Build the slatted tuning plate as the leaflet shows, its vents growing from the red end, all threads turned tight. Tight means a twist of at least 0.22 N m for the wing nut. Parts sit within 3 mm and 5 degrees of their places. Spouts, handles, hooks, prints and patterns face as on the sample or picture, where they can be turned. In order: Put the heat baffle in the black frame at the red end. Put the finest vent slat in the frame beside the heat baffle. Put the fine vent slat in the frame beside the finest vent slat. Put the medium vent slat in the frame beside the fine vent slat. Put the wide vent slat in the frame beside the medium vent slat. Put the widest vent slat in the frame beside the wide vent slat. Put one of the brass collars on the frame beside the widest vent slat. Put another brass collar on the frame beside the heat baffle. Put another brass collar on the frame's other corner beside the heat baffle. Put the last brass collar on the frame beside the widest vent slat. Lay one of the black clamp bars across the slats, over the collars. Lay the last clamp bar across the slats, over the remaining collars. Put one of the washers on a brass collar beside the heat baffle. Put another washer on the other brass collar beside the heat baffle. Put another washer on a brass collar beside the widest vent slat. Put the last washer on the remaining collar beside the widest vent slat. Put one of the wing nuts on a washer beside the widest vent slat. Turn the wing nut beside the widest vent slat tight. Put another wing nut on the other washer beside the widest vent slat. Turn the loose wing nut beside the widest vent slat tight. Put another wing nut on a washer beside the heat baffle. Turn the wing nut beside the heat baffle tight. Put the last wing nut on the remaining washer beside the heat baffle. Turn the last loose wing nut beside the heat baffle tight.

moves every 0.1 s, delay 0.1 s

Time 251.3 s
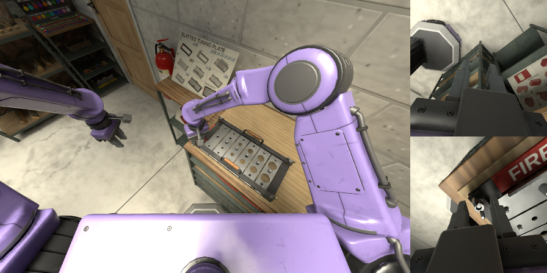C558 R488648336500600500592500540036e537537299 L409630324500600499503501600028e418511271 E500558

R500494476500491500500
R495497472500488500500
R488499477499487500500
R481500490499487500500
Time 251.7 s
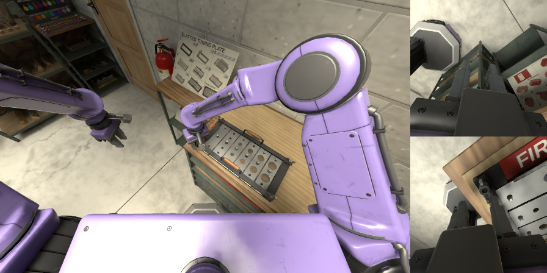C558 R487646328500600500586500551037e537532296 L409630324500600499503501600028e418511271 E500558

R476501502499487500500e494514507
R476501515500487500500e495520512
R480500523500486500500e501524516
R490500527500486501500e508523517
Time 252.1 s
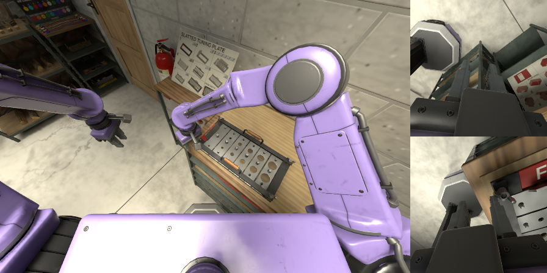C558 R479646331501600500577500564036e535538299 L409630324500600500503500600028e418511271 E500558

R502501525500487501500e514519515
R516501516500487500500e519508510
R525500506501487500500e523498506
R531500493501487500500
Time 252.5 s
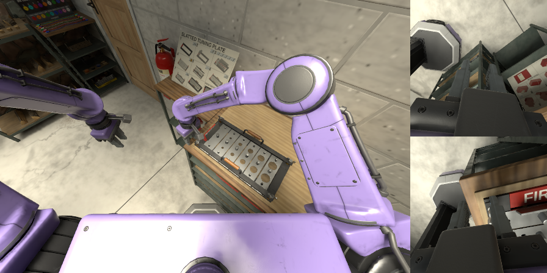C558 R482647337500600499565500576036e541542304 L409630324500600499503501600028e418511271 E500558

R531500483500487500500
R526500475500487500500
R516499472500487500500
R501500475500487500500
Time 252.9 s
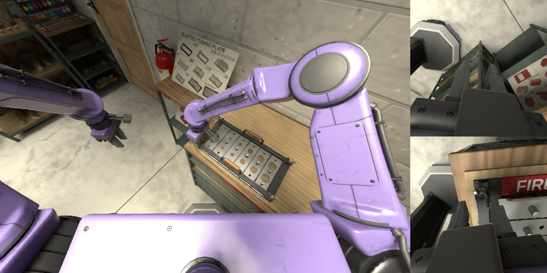C558 R491647330500600500552500585036e549537302 L409630324500600499503501600028e418511271 E500558

R488500481499487499500
R476501491499487499500
R471500501500487500500
R472500511500487500500
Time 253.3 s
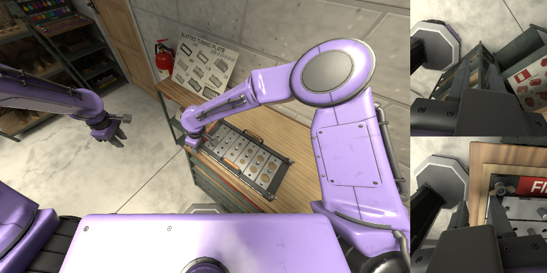C558 R485647326501600500538500592036e545538302 L409630324500600499503501600028e418511271 E500558

R478500518500487500500
R491501522500487500500
R505500522500487501500
R520500517500487501500
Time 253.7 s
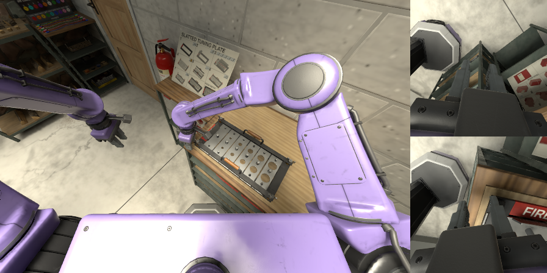C558 R481647333501600499523500597035e544544305 L409630324500600500503500600028e419511271 E500558

R531500510500487500500
R536500500501487500500
R536500491501487499500
R526500483500487500500
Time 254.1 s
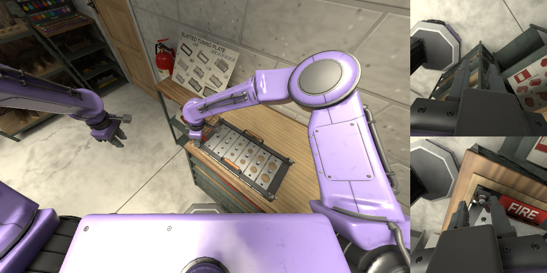C558 R492647334500600500507500600036e553542305 L409630324500600499503501600028e418511271 E500558

R513500479500487500500
R497501478499487500500
R484500480500487499500
R474500487500487499500
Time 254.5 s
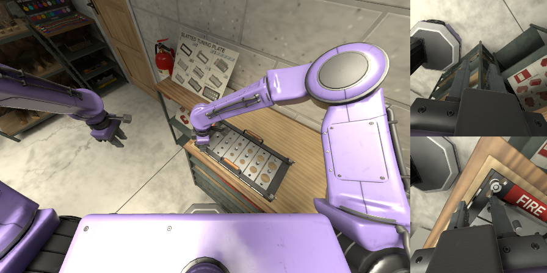C558 R493647327500600500491500600036e555540305 L409630324500600499503501600028e418511271 E500558

R469500495500487500500
R472500506499487500500
R481500515500487500500
R496500522500487500500
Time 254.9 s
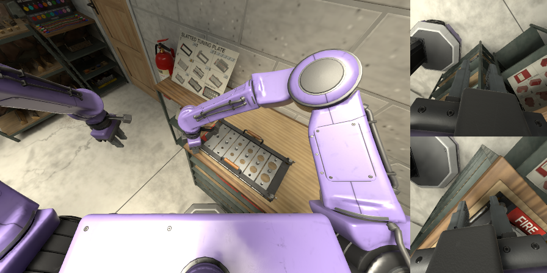C558 R484647328501600500475501597036e549544306 L409630324500600500503500600028e419511272 E500558

R509500524500487501500e514513507
R522500523500487501500e525511507
R531500518500487500500
R535501509501487500500
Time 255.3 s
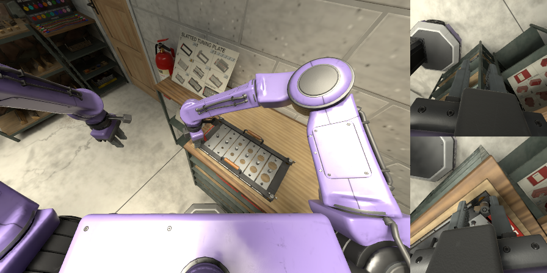C558 R489647335500600500459501591036e556548308 L409630324500600499503501600028e419511271 E500558

R532501498501487500500
R521500487501487500500
R509500480500487499500
R494500475499487499500
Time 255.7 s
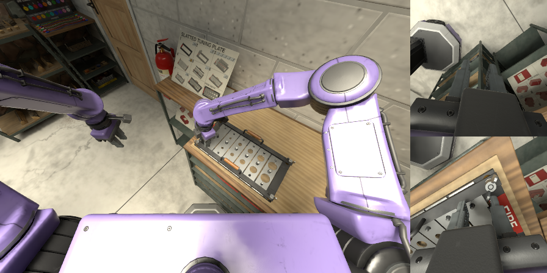C558 R497647333500600501445500584037e563546307 L409630324500600499503501600028e418511271 E500558

R483500476499487500500
R475500482500487500500e485506503
R473500491500487500500e483509504
R477500505500487500500
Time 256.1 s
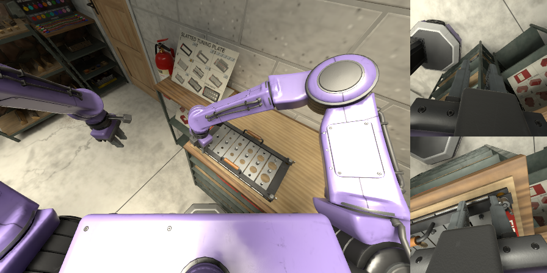C558 R492647326500600500434500575036e560546308 L409630324500600499503501600028e418511271 E500558

R485500516500487500500
R497500526500487500500
R508500531500487500500
R519500530500487501500
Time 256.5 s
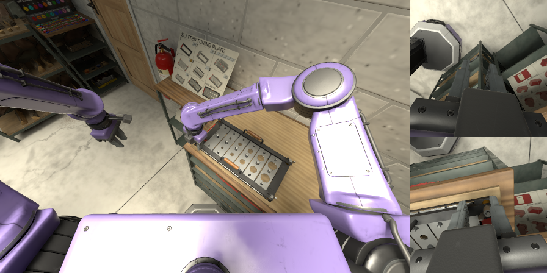C558 R488647333501600500422501562036e557552310 L409630324500600500503500600028e418511272 E500558

R524500526501488501500
R516501513501492500500
R502500501500496500500
R488500492e492503501
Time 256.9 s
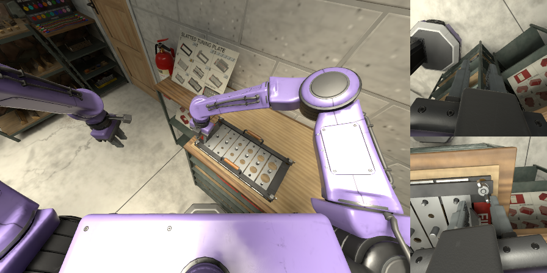C558 R493648339500600500415500553036e561554310 L408630324500600499503501600028e418511271 E500558

R481500488e488503501
R485500491
hold
R499500499
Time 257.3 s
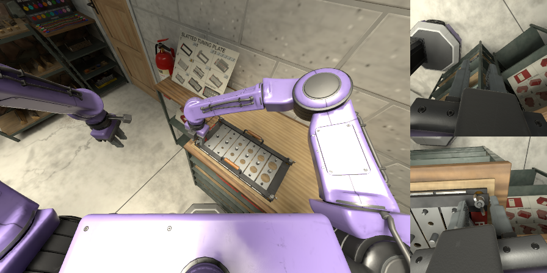C558 R488648336500600500415500552036e559554310 L409630324500600499503501600028e419511271 E500558

R500500500500500500464
hold
hold
R500500499
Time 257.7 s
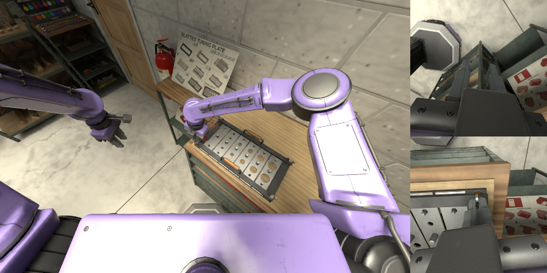C558 R488647336500600500415500552003e558554310 L409630324500600499503501600028e418511271 E500558

hold
hold
R500500499500521500500
R500500498500542500500
R500500498500559500500e487481493
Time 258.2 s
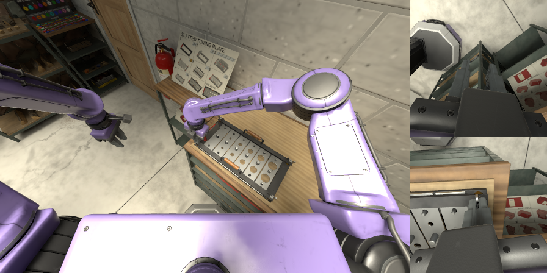C558 R488647336500600500417500556003e558554310 L409630324500600499503501600028e418511271 E500558

R500500498500562500500
R500500498500563500500
R500500498500563500500e482481490
R500500499500560500500
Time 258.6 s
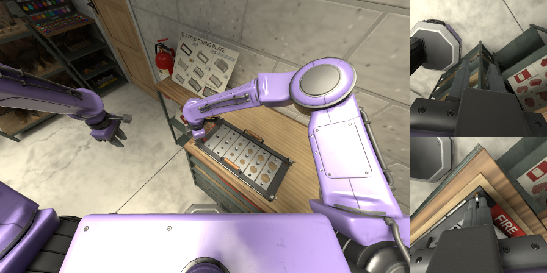C558 R488647336500600500486500599003e551545306 L409630324500600499503501600028e418511271 E500558

R500500499500554500500
R500500499500544500500
R500500499500534500500
R500500499500524500500
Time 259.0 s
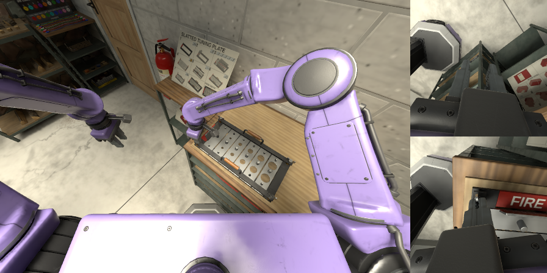C558 R488647336500600500547500588003e545540303 L409630324500600499503501600028e418511271 E500558

R500500499500517500500e496498498
R500500499500510500500
hold
hold
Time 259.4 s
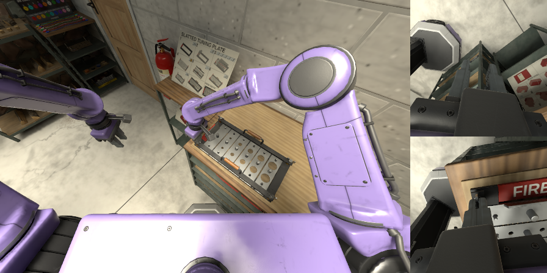C558 R488647336500600500562500578003e544539303 L409630324500600499503501600028e418511271 E500558

hold
R500500499500501500519
R500499499
hold
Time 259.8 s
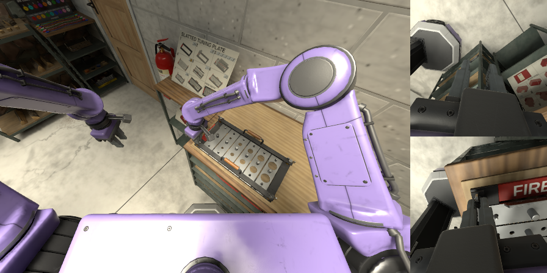C558 R488647336500600500563500578022e544539303 L409630324500600499503501600028e418511271 E500558

hold
R500497500
R500491500
R500482500500500500538
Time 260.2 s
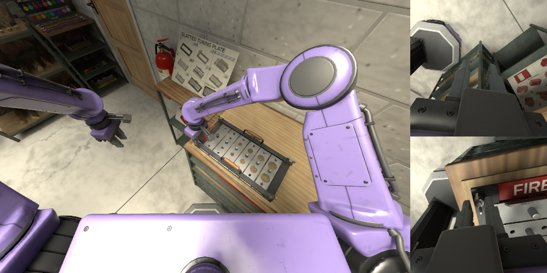C558 R488646336500600500563500577022e545539302 L409630324500600499503501600028e418511271 E500558

R500472500
R500463500
R500454500
R500451500
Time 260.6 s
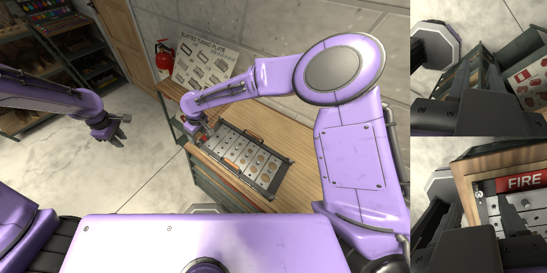C558 R488634336500600500563500577060e547532299 L409630324500600499503501600028e418511271 E500558

R500453500
R500461500e511486491
R500470500
R500481500
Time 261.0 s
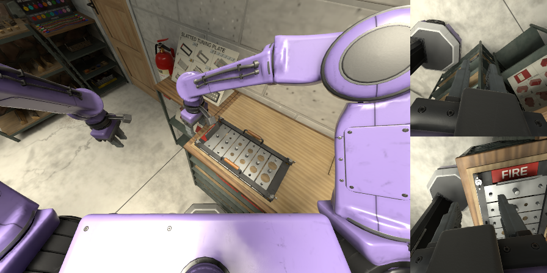C558 R488620336500600500563500577060e551527295 L409630324500600499503501600028e418511271 E500558

R500490500
R500497500
hold
hold
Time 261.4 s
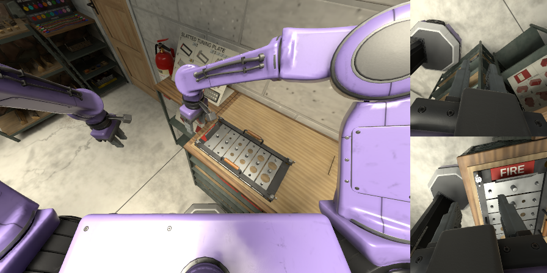C558 R488617336500600500563500577060e552526294 L409630324500600499503501600028e418511271 E500558

hold
hold
hold
hold
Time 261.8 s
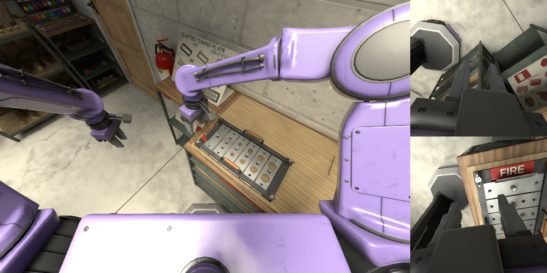C558 R488617336500600500563500577060e551526295 L409630324500600499503501600028e418511271 E500558

hold
hold
hold
hold
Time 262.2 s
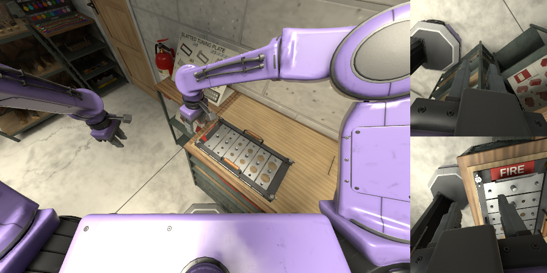C558 R488617336500600500563500577060e551526295 L409630324500600499503501600028e418511271 E500558

done
